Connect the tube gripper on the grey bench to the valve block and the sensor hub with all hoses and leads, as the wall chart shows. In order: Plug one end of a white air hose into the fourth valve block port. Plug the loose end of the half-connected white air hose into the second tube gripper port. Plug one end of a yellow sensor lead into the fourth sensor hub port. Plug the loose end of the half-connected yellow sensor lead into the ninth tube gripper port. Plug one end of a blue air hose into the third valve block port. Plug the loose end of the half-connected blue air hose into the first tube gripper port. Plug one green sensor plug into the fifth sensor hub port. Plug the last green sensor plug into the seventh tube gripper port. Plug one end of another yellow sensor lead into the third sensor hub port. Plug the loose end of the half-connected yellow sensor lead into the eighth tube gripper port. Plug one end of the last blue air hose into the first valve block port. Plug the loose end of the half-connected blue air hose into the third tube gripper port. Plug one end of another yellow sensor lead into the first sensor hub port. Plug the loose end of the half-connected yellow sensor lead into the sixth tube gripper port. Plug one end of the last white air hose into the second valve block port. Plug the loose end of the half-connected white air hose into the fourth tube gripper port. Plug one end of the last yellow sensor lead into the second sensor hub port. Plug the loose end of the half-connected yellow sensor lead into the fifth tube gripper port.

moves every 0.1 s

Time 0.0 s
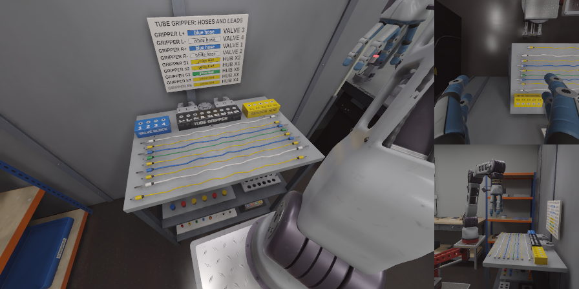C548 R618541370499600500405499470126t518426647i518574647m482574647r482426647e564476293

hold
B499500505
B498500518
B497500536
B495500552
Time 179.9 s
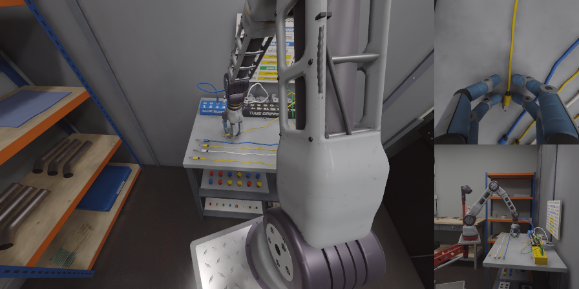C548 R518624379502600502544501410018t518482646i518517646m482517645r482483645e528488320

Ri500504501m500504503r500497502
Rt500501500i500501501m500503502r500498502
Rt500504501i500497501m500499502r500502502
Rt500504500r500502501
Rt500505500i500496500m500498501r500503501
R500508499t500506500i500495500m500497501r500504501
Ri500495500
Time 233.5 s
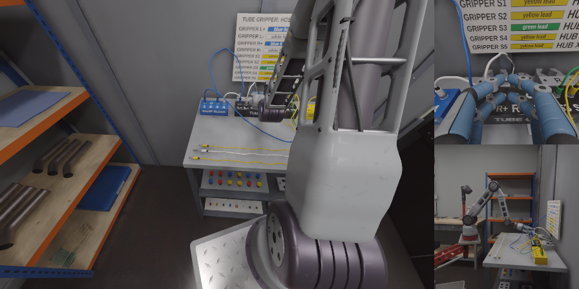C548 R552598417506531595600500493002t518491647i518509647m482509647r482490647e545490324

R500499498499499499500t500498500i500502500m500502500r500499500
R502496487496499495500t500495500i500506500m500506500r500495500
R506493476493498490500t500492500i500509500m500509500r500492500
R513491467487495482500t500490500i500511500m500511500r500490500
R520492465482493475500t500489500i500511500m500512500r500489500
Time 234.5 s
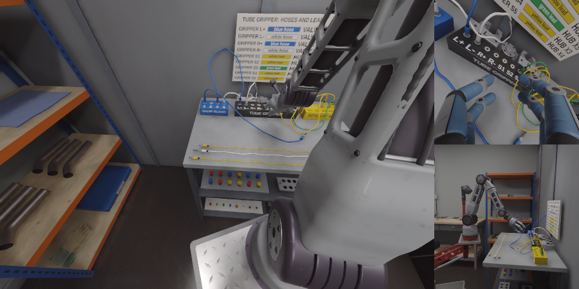C548 R568594391515566573579447531041t518472647i518528647m482528647r482472646e547474293

R525499478479486482500
R526502480479484485500
R528503479476481487500
R531506478474479488500
R532507478473477491500
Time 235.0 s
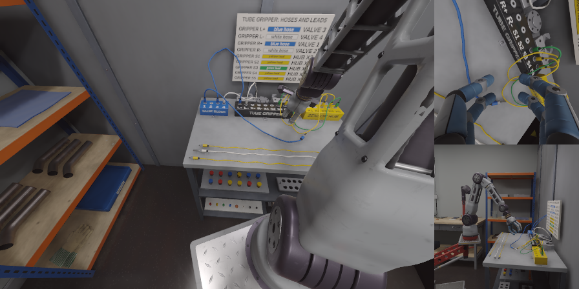C548 R582595379516586548548451573041t518471647i518529647m482529647r482472646e550472288

R531512479473475495500
R529516482473474500500
R525520485476475503500
R520522489479478505500
R513523493483483506500
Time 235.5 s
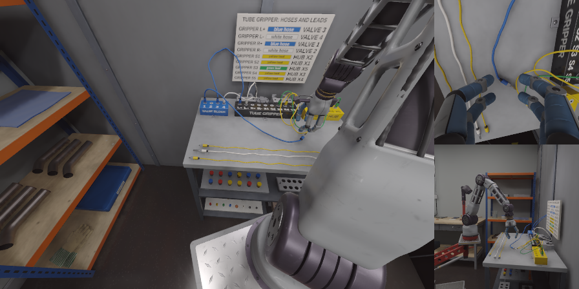C548 R595604369503599512508488599041t518471647i518529647m482529647r482472646e561478299

R508522497488489505500
R504517499493494503500
hold
hold
R500500500
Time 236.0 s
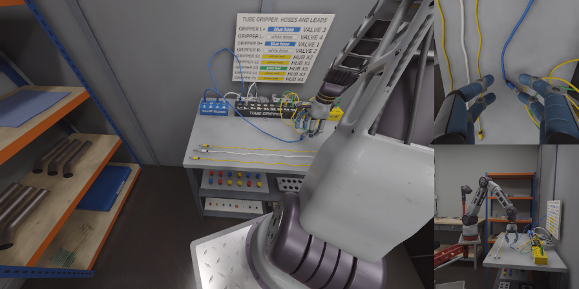C548 R597611368497600500497500600041t518471647i518529647m482529647r482472646e566483307

hold
hold
R501500500500490500500t500502500i500499500m500498500r500501500
R502500499500480500500t500501500
R502501498500470500500t500508498i500488497m500488497r500512497
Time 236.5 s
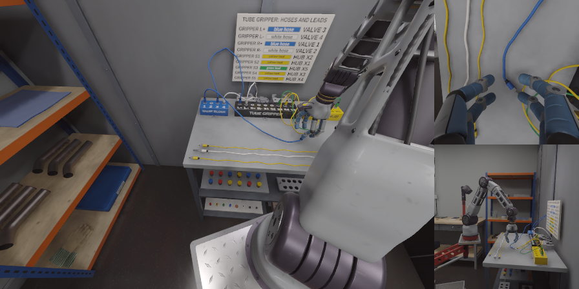C548 R597611368497600499484500599039t518473647i518528647m482527647r482472646e566483307

R502501498500465500500t500501500i500499500m500498500r500501500
R502502499500466500500t500502500i500497500m500496500r500503500
R502502499500471500500t500499501i500502501m500503501r500497501
R501503499500477500500r500499501
R501503500500484500500
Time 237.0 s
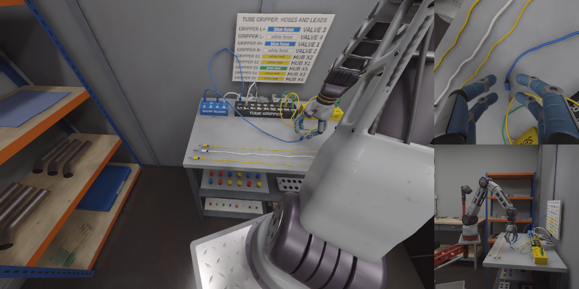C548 R598612367497600498435500576032t518475647i518524646m482524646r482476646e567484308

R500502500500491500500
hold
hold
hold
R500509501t500502500i500499500m500499500r500502500
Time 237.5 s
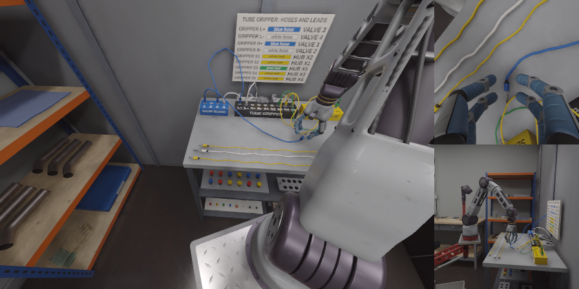C548 R598612367497600498430499571032t518475647i518524646m482524646r482475647e567484308

R500518501499501500500t500505500i500496500m500495500r500505500
R500523500t500505500r500505500
R500521500t500504500i500496500m500495500r500505500
R500518500t500503499i500496499m500496499r500505498
R500515500t500509497i500488496m500488496r500513495
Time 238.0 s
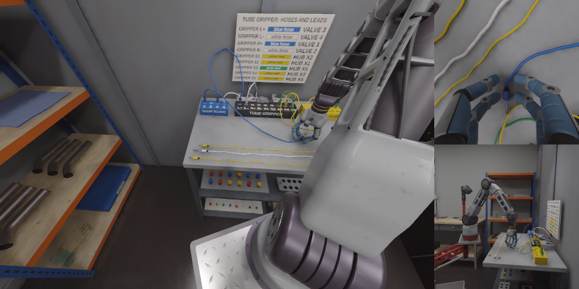C548 R598622367497600497430500572022t518481646i518520646m482519646r482481646e570488314

R500511500t500500501i500499500m500500501r500501500
R500508500t500498501i500502502m500502501r500497502
Ri500505503m500506502r500494502
Rt500496500i500506503m500507502r500494502
Rt500496501i500506503m500507503r500493503
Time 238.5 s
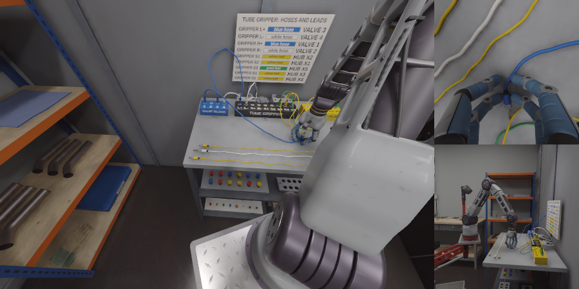C548 R598624368497600497430500572016t518484646i518516646m482514645r482485645e571489315

Rm500508503r500493503
Rt500499501i500502502m500504503r500496503
Rt500504501i500497501m500499502r500501502
R500506499t500504500i500496500m500498501r500502501
Rt500505500i500495500m500497501r500503501
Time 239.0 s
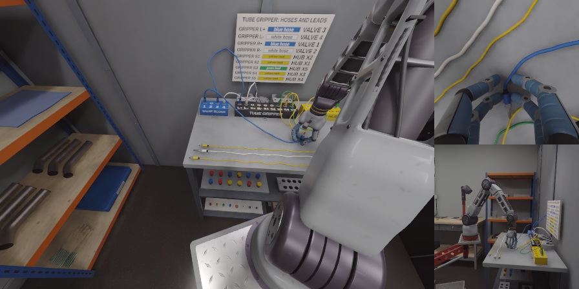C548 R598624368498600498430500572015t518484647i518515647m482515646r482485646e570489315

R500507499499500500500t500506500i500494500m500496501r500504501
Ri500495500
Rt500505500i500495500m500501500r500499500
Rt500506500i500494500m500501500
Rt500506500i500494500
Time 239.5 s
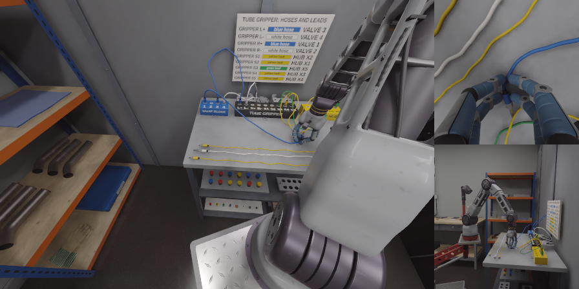C548 R598624368498600498430500572003t518491647i518510647m482514646r482485646e570489315

Rt500506500
Rt500507499i500496499
Rt500508497i500490496m500493498r500507498
Rt500519489i500473485m500475488r500524489
Rt501529481i500459473m500462477r500537478
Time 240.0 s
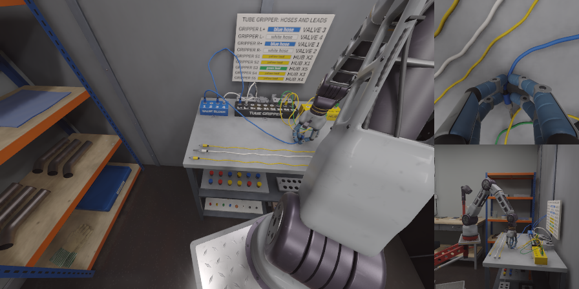C548 R598624368497600497430500572000t518495647i518510647m482512646r482488646e571489315

Rt501531479i500456468m500460473r500539474
hold
hold
hold
R496499496
R494490495501501499500
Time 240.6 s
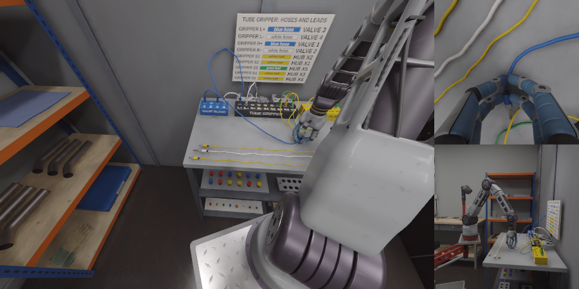C548 R598624367497600497430500572000t518497646i518508646m482511645r482489645e570489315

R495476500506504497500t500528480
R499465509511509495500
R499455515517515493500
R499450519521519492500
R497450518524521494500
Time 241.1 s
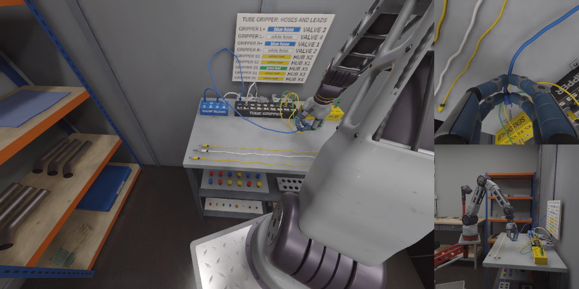C548 R597605372509598519445489583000t518498646i518508647m482511645r482489645e561478300

R497455518525522497500
R497459517525522500500
R497464517525522502500
R496468516525522504500
R496470515526521507500
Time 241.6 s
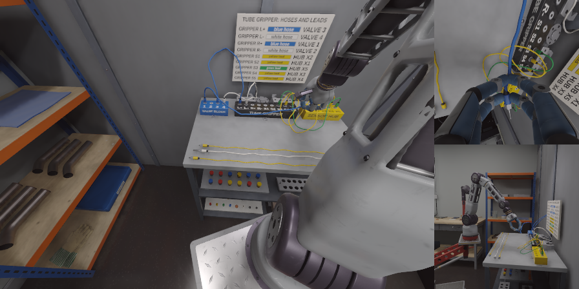C548 R596585382524582552480452585000t518498646i518508647m482511645r482489645e551471284

R495473515526520509500
R495475515526519511500t500527481
R493478516526517513500
R492479515526515515500
R492482515526514516500
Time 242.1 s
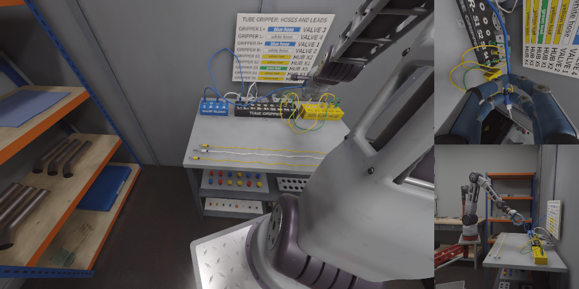C548 R593571391531558575518419555000t518499645i518508646m482511645r482489645e548470279

R492484515525513518500
R491487515525512519500
R490488515525510520500
R490491515525508522500
R490493515524506523500
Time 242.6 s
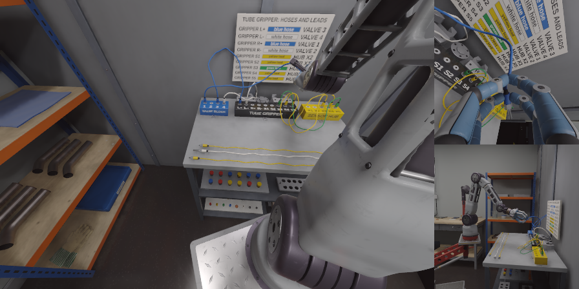C548 R589564399532532589555417510000t518499645i518508646m482511645r482489645e549471285

R487495516524504523500
R485498517523503524500t500524484i500462473m500464477r500535478
R485502517522501525500t500517489i500470481m500471484r500528485
R483504517522499526500t500511493i500479488m500480490r500519491
R480509518521497526500t500504497i500489495m500489496r500510497
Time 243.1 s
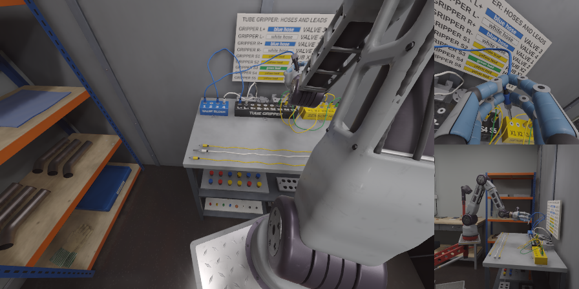C548 R581562408528508596585451480000t518498645i518508646m482511646r482488645e551476299

R476514520520496527500t500498499i500497498m500497499r500502499
R471523522518493527500i500498499
R465531523516491526500r500503499
R461539522508491518500
R459543521501492509500
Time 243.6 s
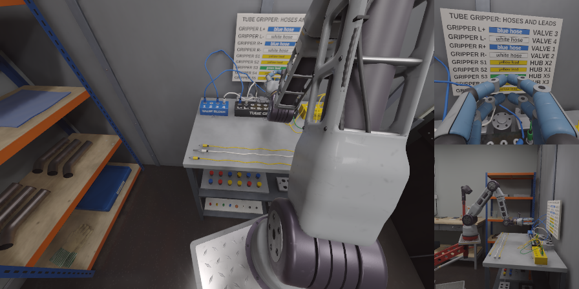C548 R565575419517492598598498483000t518494645i518508646m482509645r482490645e550491324

R464541517497493503500t500494501i500503501m500502502r500497502
R470538514496494501500t500497501i500500501m500499502r500501502
R478528509496495500500m500498501r500502501
R484521506497497500500i500498500m500495500r500505500
R492510503i500498500m500495500r500505500
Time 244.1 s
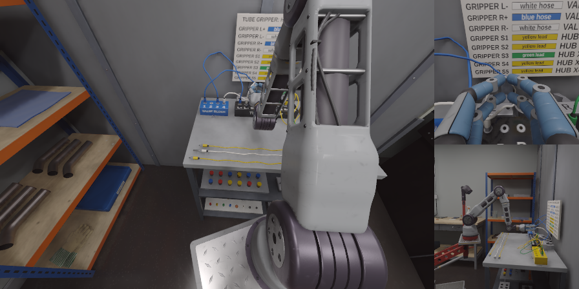C548 R551591425508497600600500492001t518491646i518508647m482508646r482491647e544502337

R497504501499499500500t500501501i500498500r500505500
Rt500502501i500498500
Rt500503500
Rt500505497i500490495m500488495r500511495
R500500499t500510494i500482490m500481490r500519490
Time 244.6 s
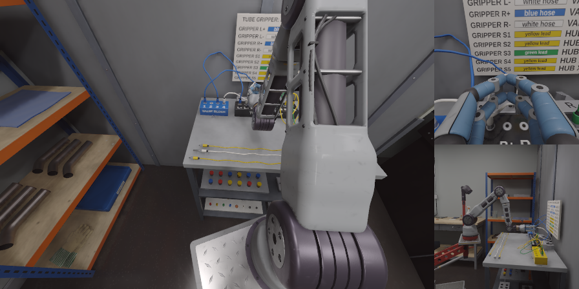C548 R550592425507498600600500493000t518493646i518505647m482505647r482494647e544502337

R500500492499500500500t500502497i500492495m500491494r500509494
R501500483498500500500t500487501i500512500m500511499r500490499
R505500472497500500500t500477501i500525501m500524500r500477500
R510500465496500500500t500478501i500526502m500524501r500476501
R518501463494500501500t500487500i500518501
